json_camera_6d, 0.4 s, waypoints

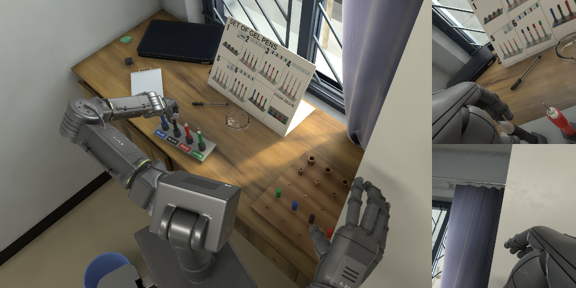R 166 89 563, 13 -50 85, 51 -70 -49, 81, tips 13 -10 103, 18 89 104, 3 90 105, -11 90 102, -24 88 86. L -158 -97 1501, 8 58 81, -27 80 -54, 20, tips 13 -23 105, 20 -56 106, 5 -56 106, -8 -34 55, -18 -33 50. Base. Camera 2165, -8 -57 -82
{"right": {"position": [0.166, 0.089, 0.563], "rotation": [-0.849, -0.501, -0.166, 0.511, -0.703, -0.494], "gripper": 0.081, "thumb": [0.013, -0.010, 0.103], "index": [0.018, 0.089, 0.104], "middle": [0.003, 0.090, 0.105], "ring": [-0.011, 0.090, 0.102], "little": [-0.024, 0.088, 0.086]}, "left": {"position": [-0.158, -0.097, 1.501], "rotation": [0.959, 0.179, -0.220, -0.272, 0.796, -0.541], "gripper": 0.020, "thumb": [0.013, -0.023, 0.105], "index": [0.020, -0.056, 0.106], "middle": [0.005, -0.056, 0.106], "ring": [-0.008, -0.034, 0.055], "little": [-0.018, -0.033, 0.050]}, "base": [0.000, 0.000, 0.000]}

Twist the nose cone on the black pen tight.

{"right": {"position": [0.165, 0.089, 0.563], "rotation": [-0.849, -0.502, -0.167, 0.512, -0.703, -0.494], "gripper": 0.081, "thumb": [0.013, -0.010, 0.103], "index": [0.018, 0.089, 0.104], "middle": [0.003, 0.090, 0.105], "ring": [-0.011, 0.090, 0.102], "little": [-0.024, 0.088, 0.086]}, "left": {"position": [-0.159, -0.099, 1.500], "rotation": [0.905, -0.387, 0.177, 0.418, 0.726, -0.546], "gripper": 0.000, "thumb": [0.013, -0.031, 0.104], "index": [0.020, -0.045, 0.105], "middle": [0.005, -0.048, 0.105], "ring": [-0.008, -0.034, 0.055], "little": [-0.018, -0.033, 0.049]}, "base": [0.000, 0.000, 0.000]}
